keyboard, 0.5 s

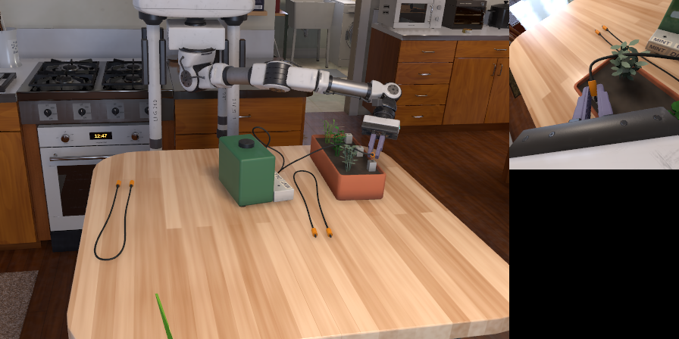R 390 609 1548, -29 64 -71, -93 -1 37, 12. Base. Camera 737, 2 40 92, 100 -4 0

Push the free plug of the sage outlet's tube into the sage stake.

> a6 r38 s4 x11
